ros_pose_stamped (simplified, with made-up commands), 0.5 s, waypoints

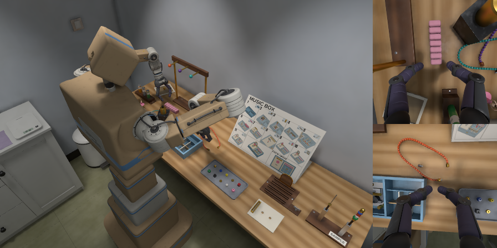R 371 -201 112, 31 7 -95, -2 -100 -8, 10, tips 0 -13 146, 0 13 147. L 493 275 73, 0 -33 -94, -100 0 0, 48, tips 0 33 146, 0 -32 146. Base. Camera -309 -797 1069, 49 54 -69, 71 -70 -4
right_pose: {position: {x: 0.3706, y: -0.2006, z: 0.1121}, orientation: {x: -0.986, y: 0.017, z: -0.159, w: 0.037}}
right_gripper: {position: 0.0099}
right_thumb: {thumb_x: 0.0000, thumb_y: -0.0132, thumb_z: 0.1459}
right_index: {index_x: 0.0000, index_y: 0.0133, index_z: 0.1469}
left_pose: {position: {x: 0.4927, y: 0.2752, z: 0.0734}, orientation: {x: 0.697, y: -0.698, z: 0.116, w: 0.119}}
left_gripper: {position: 0.0482}
left_thumb: {thumb_x: 0.0000, thumb_y: 0.0328, thumb_z: 0.1457}
left_index: {index_x: 0.0000, index_y: -0.0320, index_z: 0.1463}
base: {forward: 0.0000, left: 0.0000, turn_left: 0.000}

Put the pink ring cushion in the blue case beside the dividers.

right_pose: {position: {x: 0.3706, y: -0.2005, z: 0.1121}, orientation: {x: -0.986, y: 0.017, z: -0.159, w: 0.037}}
right_thumb: {thumb_x: 0.0000, thumb_y: -0.0129, thumb_z: 0.1456}
right_index: {index_x: 0.0000, index_y: 0.0132, index_z: 0.1469}
left_pose: {position: {x: 0.4882, y: 0.2618, z: 0.0292}, orientation: {x: 0.699, y: -0.695, z: 0.119, w: 0.116}}
left_gripper: {position: 0.0483}
left_thumb: {thumb_x: 0.0000, thumb_y: 0.0330, thumb_z: 0.1457}
left_index: {index_x: 0.0000, index_y: -0.0322, index_z: 0.1464}
base: {forward: 0.0002, left: -0.0001, turn_left: 0.000}
